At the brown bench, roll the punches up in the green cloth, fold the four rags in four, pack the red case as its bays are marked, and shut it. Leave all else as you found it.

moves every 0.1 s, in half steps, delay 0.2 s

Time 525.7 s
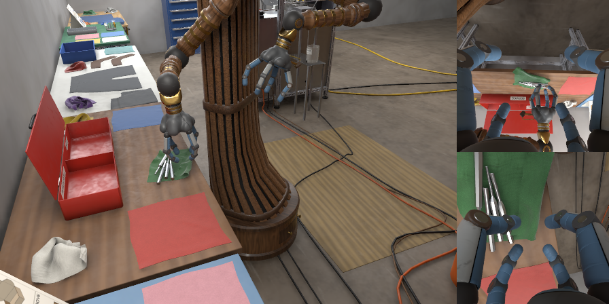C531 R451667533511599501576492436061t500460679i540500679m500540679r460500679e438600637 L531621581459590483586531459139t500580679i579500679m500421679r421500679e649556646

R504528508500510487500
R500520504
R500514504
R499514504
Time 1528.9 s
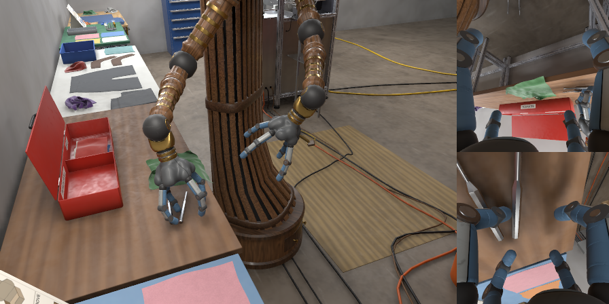C531 R462676461527593477573464442100t500440679i560500679m500560679r440500679e452592580 L527663521443582507548540422195t500609679i610500679m500390679r390500679e582573615

R512496502t500501500i498500500m500497500r503500500
R507486505t500504499i495500499m500495499r505500499e504504495
R498476506t500507498i490500498m500491498r510500498
R492470505t500508498i489500498m500490498r510500498
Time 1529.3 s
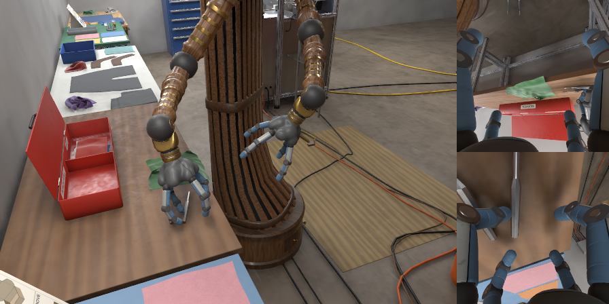C531 R465676461527593477573465442100t500440679i559500679m500560679r440500679e453593580 L527663521443582507548540422195t500609679i610500679m500390679r390500679e582573615

R490472505t500501501i500500501m500500501r501500501
R493482508503500503500t500498501i502500501m500502501r499500501
R493494512506500507500t500502500i496500500m500496500r504500500
R496500511506498507500t500502500i498500500m500498500r502500500
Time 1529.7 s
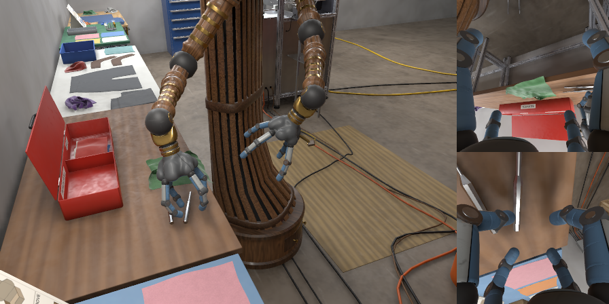C531 R464671461527593477573464442084t500448678i550500678m500551678r450500678e452592582 L527663521443582507548540422195t500609679i610500679m500390679r390500679e583573615

R496500511505498508500t500504500i496500500m500496500r504500500
R495500513507498509500t500503501i498500501m500497501
R495500513507498509500t500504501i496500501r504500501
R496500511507500509500t500504500i496500500m500496500r504500500
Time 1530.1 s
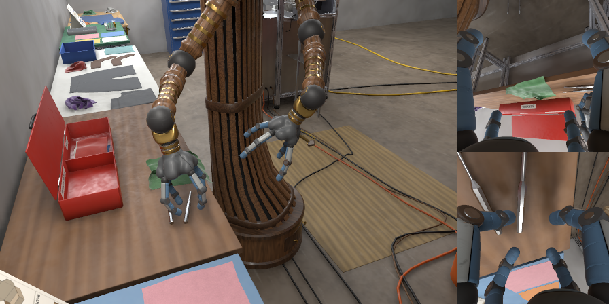C531 R463670463522596481575471441082t500449678i549500678m500550678r451500678e451591581 L527663521443582507548540422195t500609679i610500679m500390679r390500679e583573615

R496500511508500507500t500506500i495500500m500495500r505500500
R495500513508498507500t500506500i496500500m500495500r504500500
R495500513505498508500t500504499i495500499m500495499r505500499
R496500511505500508500t500502500i498500500m500498500r502500500
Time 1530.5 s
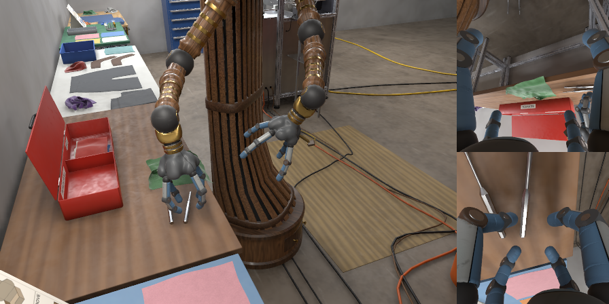C531 R462671466516598487577479440072t500454679i545500679m500546679r455500679e449590579 L527663521443582507548540422195t500609679i610500679m500390679r390500679e583573615

R494500511507500509500t500505500i495500500m500495500r505500500
R496500511507498509500
R496500511505498508500t500505500i495500500m500495500r505500500
R495500513505498508500t500504500i496500500m500495500r504500500
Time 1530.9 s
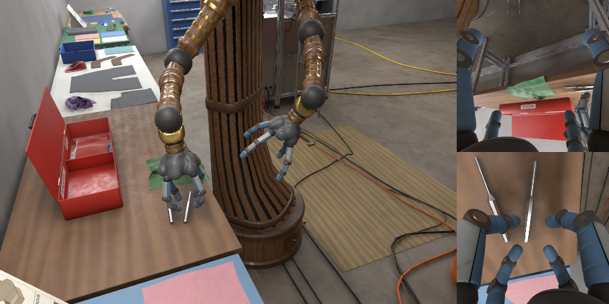C531 R460671468510599492579487439062t500459679i541500679m500541679r459500679e448588577 L527663521443582507548540422195t500609679i610500679m500390679r390500679e583573615

R495500513508500507500t500503499i496500499m500496499r504500499
R496498511508500507500t500502500i498500500m500499500r502500500
R496498511505498508500t500501500i499500500m500499500r501500500
R497500507t500505498i493500497m500493497r507500497
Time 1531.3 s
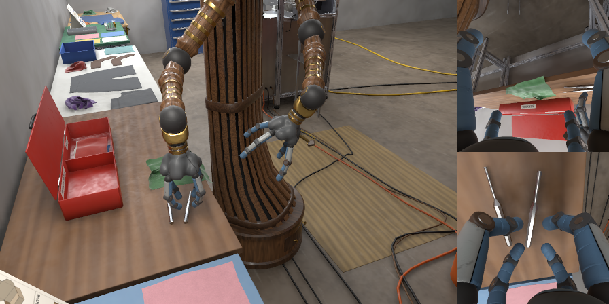C531 R459672470504600497580495440050t500465679i535500679m500535679r465500679e447587576 L527663521443582507548540422195t500609679i610500679m500390679r390500679e583573615

R499500504502500501500t500502500i498500500m500499500r501500500
R499498504t500501500i498500500m500499500r501500500
Rt500504499i494500498m500494498r506500498
Rt500499501i501500501m500501501r499500501
